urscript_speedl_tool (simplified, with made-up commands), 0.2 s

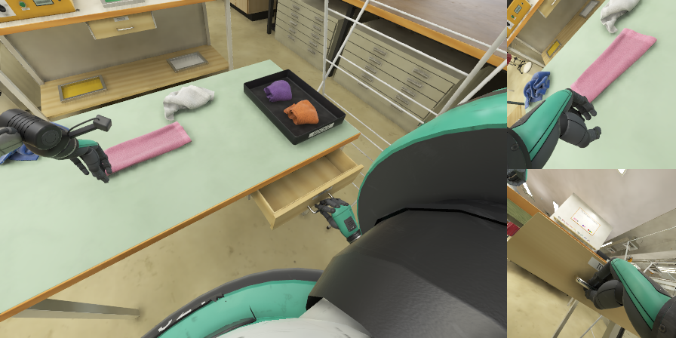R 254 685 334, -45 54 71, -28 -84 46, 0, tips 15 43 123, 22 50 125, 4 45 123, -13 47 122, -28 54 110. L -393 486 326, 11 97 -24, 41 -26 -88, 21, tips 16 -29 124, 21 -65 125, 4 -65 125, -13 -65 122, -28 -66 109. Base. Head -31 52. Camera 1374, 2 81 59, 100 -3 0

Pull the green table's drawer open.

right: speedl(in_tool([-0.002, -0.027, -0.043, 0.00, 0.00, 0.00]), a=5)
right: rq_move(255)
right: set_thumb([0.000, 0.000, 0.000])
right: set_index([0.000, 0.000, 0.000])
right: set_middle([0.000, 0.000, 0.000])
right: set_ring([0.000, 0.000, 0.000])
right: set_little([0.000, 0.000, 0.000])
left: speedl(in_tool([0.000, 0.000, 0.000, 0.00, 0.00, 0.00]), a=5)
left: rq_move(199)
left: set_thumb([0.000, 0.000, 0.000])
left: set_index([0.000, 0.000, 0.000])
left: set_middle([0.000, 0.000, 0.000])
left: set_ring([0.000, 0.000, 0.000])
left: set_little([0.000, 0.000, 0.000])
set_base([0.000, 0.000, 0.00])
set_head([0.00, 0.00])
